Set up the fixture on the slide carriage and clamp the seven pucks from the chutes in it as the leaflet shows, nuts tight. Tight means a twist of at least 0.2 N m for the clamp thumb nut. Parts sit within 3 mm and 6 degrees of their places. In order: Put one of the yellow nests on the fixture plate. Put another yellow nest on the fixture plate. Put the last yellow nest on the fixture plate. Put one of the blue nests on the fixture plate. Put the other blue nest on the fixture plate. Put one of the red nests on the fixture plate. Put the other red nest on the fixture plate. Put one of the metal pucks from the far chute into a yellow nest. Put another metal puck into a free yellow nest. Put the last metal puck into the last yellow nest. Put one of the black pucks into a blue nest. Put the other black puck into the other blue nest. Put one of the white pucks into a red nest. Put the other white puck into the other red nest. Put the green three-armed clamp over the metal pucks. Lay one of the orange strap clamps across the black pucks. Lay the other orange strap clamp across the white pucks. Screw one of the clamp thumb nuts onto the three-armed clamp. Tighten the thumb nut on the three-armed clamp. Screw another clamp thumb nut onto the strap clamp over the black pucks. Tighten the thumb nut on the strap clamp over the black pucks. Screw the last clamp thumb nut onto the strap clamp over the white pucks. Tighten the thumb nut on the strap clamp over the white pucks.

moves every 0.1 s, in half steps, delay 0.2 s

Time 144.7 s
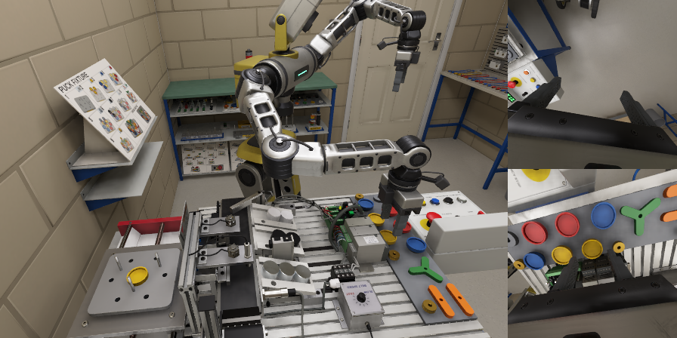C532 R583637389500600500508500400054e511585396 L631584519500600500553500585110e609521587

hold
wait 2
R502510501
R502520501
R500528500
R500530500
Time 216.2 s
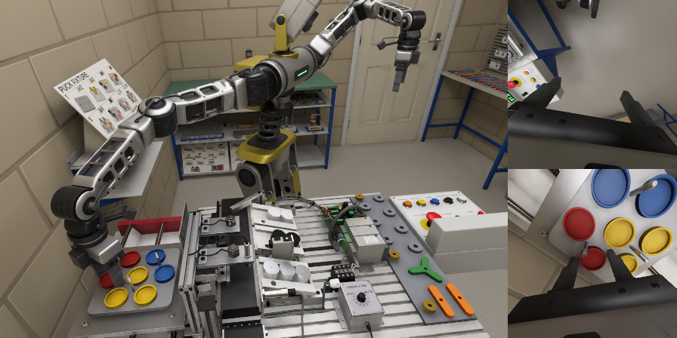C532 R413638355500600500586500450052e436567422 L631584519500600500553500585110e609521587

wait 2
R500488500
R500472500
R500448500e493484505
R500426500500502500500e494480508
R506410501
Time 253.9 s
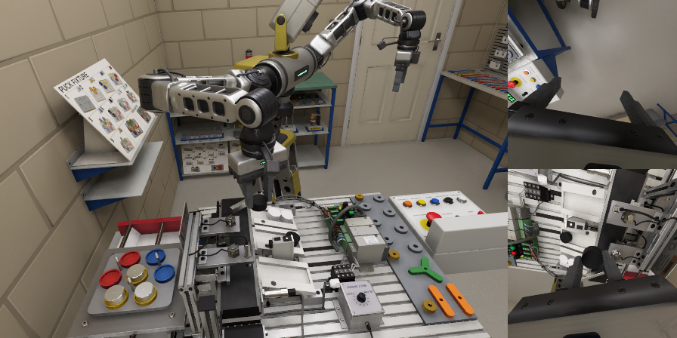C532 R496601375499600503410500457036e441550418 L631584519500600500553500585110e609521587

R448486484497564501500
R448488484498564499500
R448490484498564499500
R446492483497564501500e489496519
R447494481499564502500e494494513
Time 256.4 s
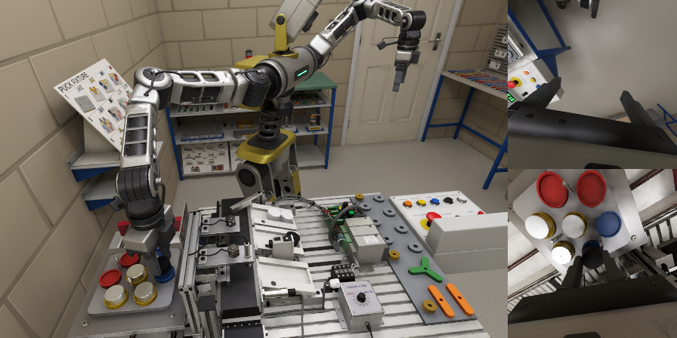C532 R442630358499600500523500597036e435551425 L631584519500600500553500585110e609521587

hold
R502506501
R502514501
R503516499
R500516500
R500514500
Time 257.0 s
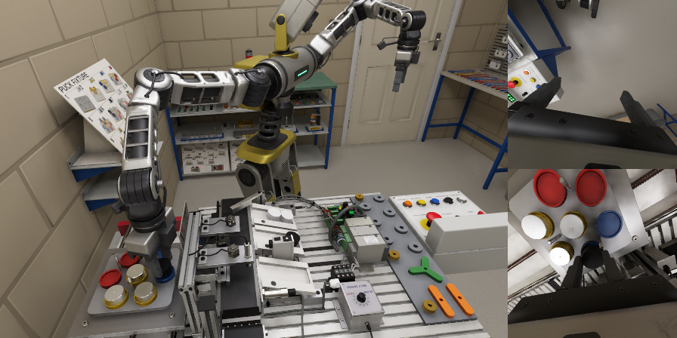C532 R443631358499600500523500597036e435551425 L631584519500600500553500585110e609521587

R500510500
R500506500
hold
hold
R500502500501502498510
R500502500501502498508
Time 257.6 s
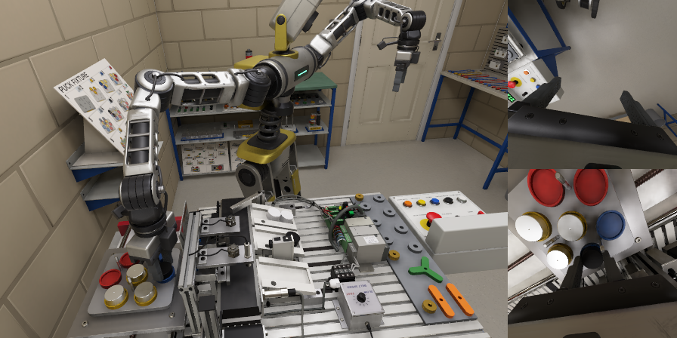C532 R443634358499600500523500597036e436552424 L631584519500600500553500585110e609521587

R500502500500500500500
hold
hold
hold
R500488500
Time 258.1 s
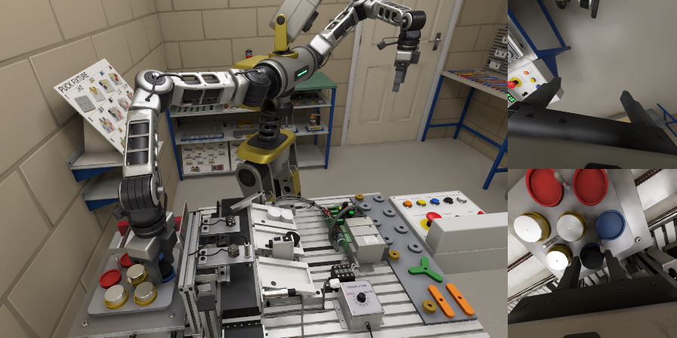C532 R443634358500600500523500597044e436552424 L631584519500600500553500585110e609521587

R500472500e495494511
R500446500e492490516
R500422500e493480519
R500406500e496474518
R504396502500496500500e497474516
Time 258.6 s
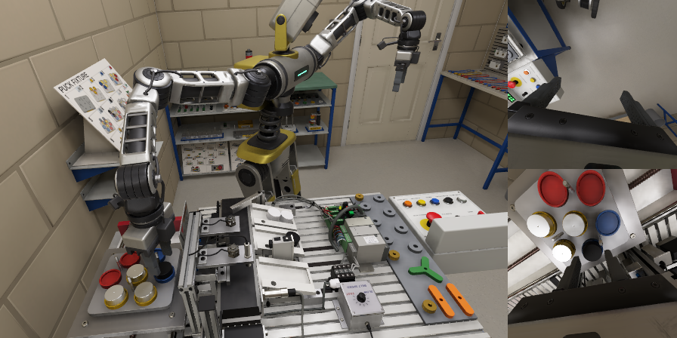C532 R443628358500600500523500597044e435550426 L631584519500600500553500585110e609521587

R515396505500480500500e498478513
R531406510500464500500
R545436513500448500500
R552464516500438500500
R557484516503434499500
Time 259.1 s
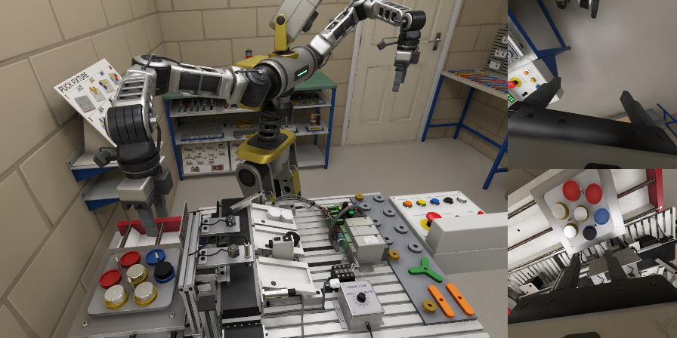C532 R447599359500600499504501600044e434544430 L631585519500600500553500585110e609521587

R557492516503434499500
R556498518500434500500
R556498518500434500500e498514495
R556498518501434498500
R557502516501434498500
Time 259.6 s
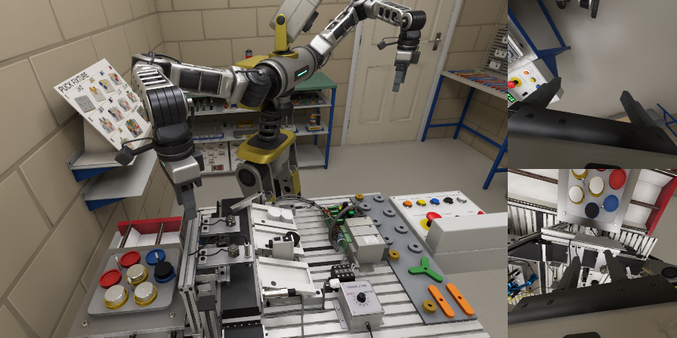C532 R461596363500600500450500587044e434543430 L631584519500600500553500585110e609521587

R554504517501434498500
R554504517501434498500
R554506517501434498500
R554510517503434499500
R553512519503434499500e511518477
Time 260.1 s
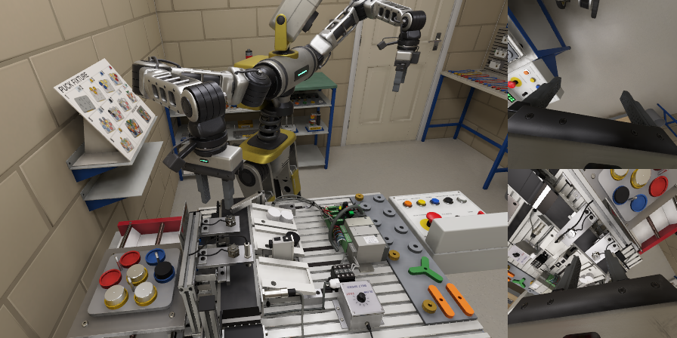C532 R478596369500600501406500534044e435546427 L631584519500600500553500585110e609521587

R553514519502434501500e512520475
R553516519502434501500e515518474
R551516518503434499500
R551518518503434499500
R551520518502434501500
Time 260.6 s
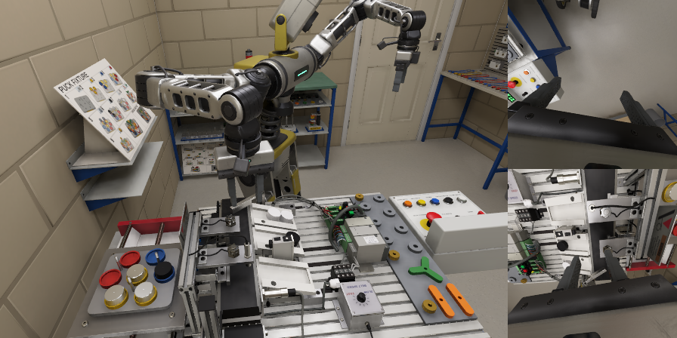C532 R492600374499600502404500472044e438550421 L631585519500600500553500585110e609521587

R552520516502434501500
R552520516504434502500
R551520518503434504500
R551520518501434503500
R551522518501436503500
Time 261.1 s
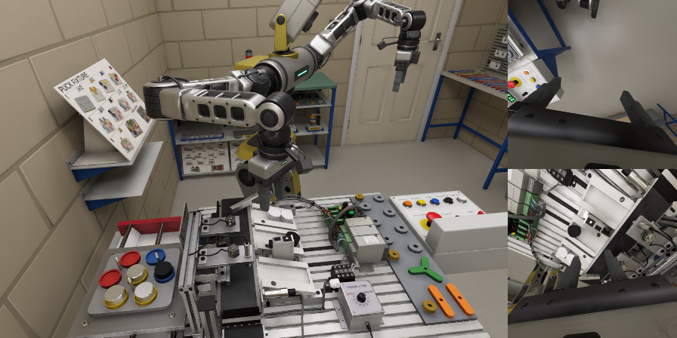C532 R506605379496600503440500420044e445554413 L631584519500600500553500585110e609521587

R549528517502436505500
R544550515503440512500
R536572513504448520500
R521582508501464525500
R507580503499482526500
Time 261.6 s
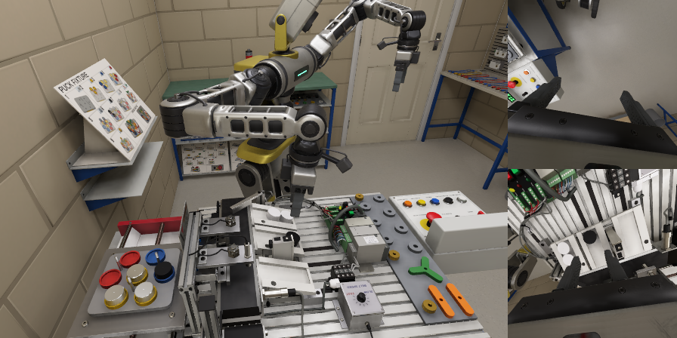C532 R520615383486599500495500400044e456561403 L631584519500600500553500585110e609521587

R499560502498494521500
R497536501498500513500
R498516499497500505500
R498504499499500502500
hold
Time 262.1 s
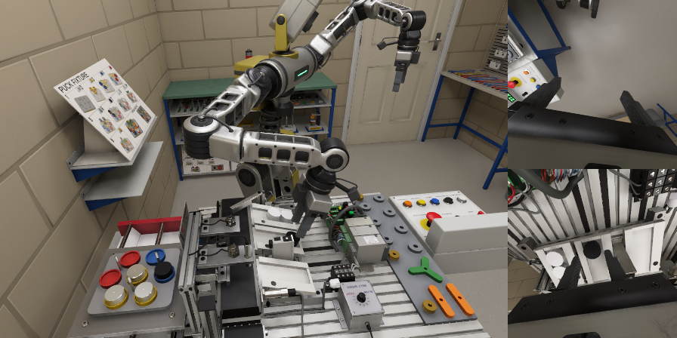C532 R521631384468595498508500400044e467571397 L631584519500600500553500585110e609521587

hold
hold
R497508501
R496518500
R493528501
R491530500
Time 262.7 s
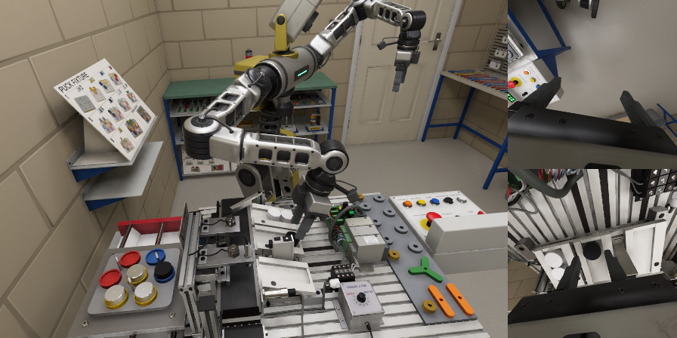C532 R520632384468595497508500400044e468571397 L631584519500600500553500585110e609521587

R489526499
R492520498
hold
R500504500
R500500500500500500484
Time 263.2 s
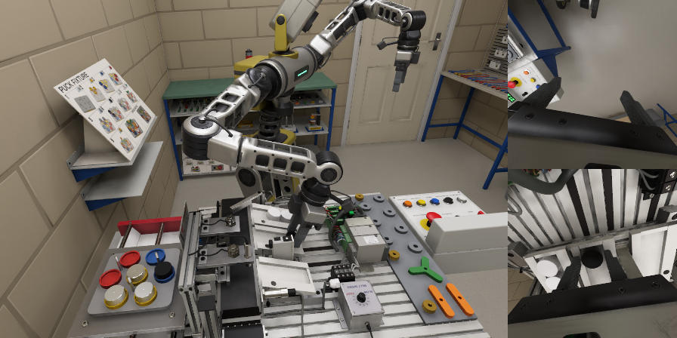C532 R518639384468595497508500400044e467571398 L631584519500600500553500585110e609521587

hold
hold
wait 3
R504488500
R508474502
R516448503500500496500
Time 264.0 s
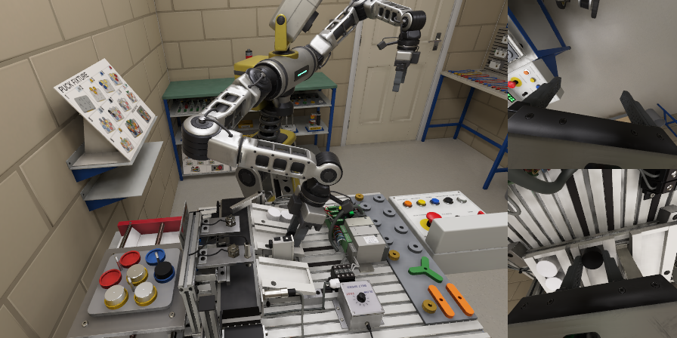C532 R518639384468595498508500400037e467571398 L631584519500600500553500585110e609521587

R520426501500500491500
R510410498502502479500
R492404494503504470500
R464410487503508470500
R439422479502514477500e420448555
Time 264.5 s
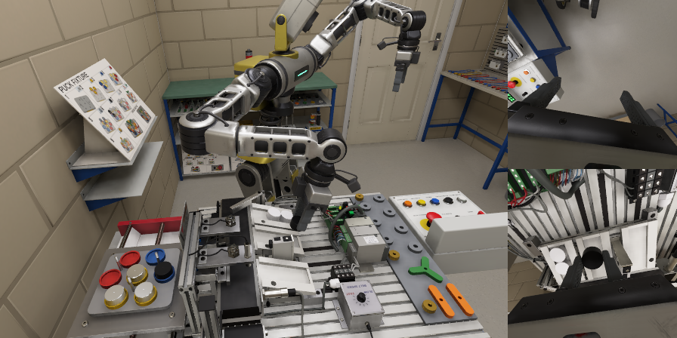C532 R522623384476597498507500400037e464567399 L631585519500600500553500585110e609521587

R420440472501518485500e427460560
R408456469500520491500
R402466468500520496500
R399468469499520497500
R398472473499520497500
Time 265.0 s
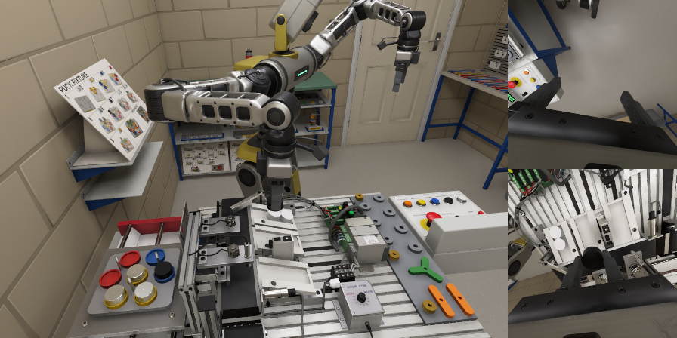C532 R507605379495600500496500400037e444554413 L631584519500600500553500585110e609521587

R396476476499520497500
R394480480499522497500e469492550
R393486486499522497500
R391492492500520500500
R390496493499520502500
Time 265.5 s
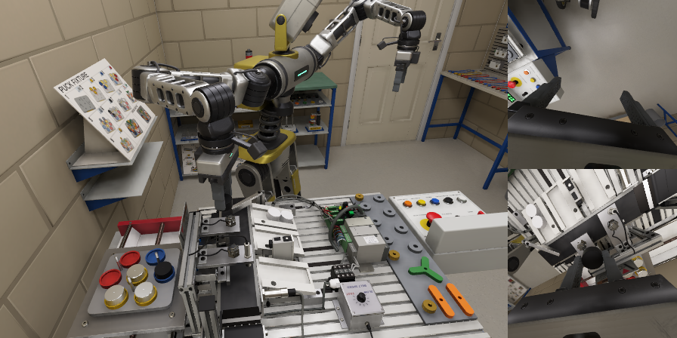C532 R479597371499600500477500403037e434548428 L631584519500600500553500585110e609521587

R390502498499522502500
R393512501500520500500e484508532
R403536502500518500500
R420562501499514502500
R450584502499510502500
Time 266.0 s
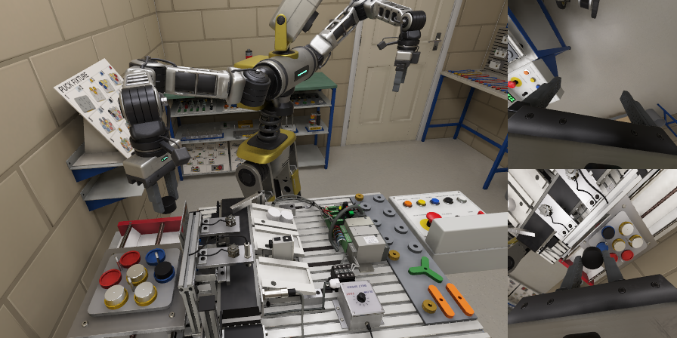C532 R446597370500600500456500410037e428548439 L631584519500600500553500585110e609521587

R479598501
R494598499e496536494
R500586500
R500562500
R500536500
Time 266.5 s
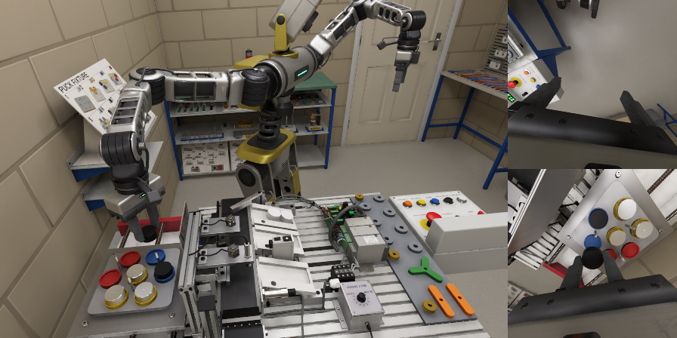C532 R434620370500600500449500414037e426555441 L631584519500600500553500585110e609521587

R500516500
hold
hold
hold
hold
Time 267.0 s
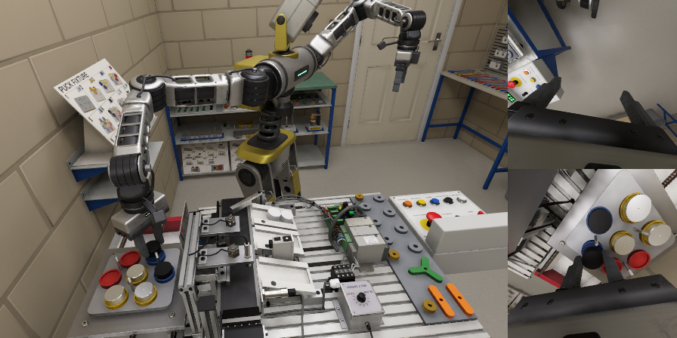C532 R434629370500600500449500414037e426558440 L631584519500600500553500585110e609521587

R502506501
R500514500
R501518498
R501516498
R500514500
R500510500
R500506500
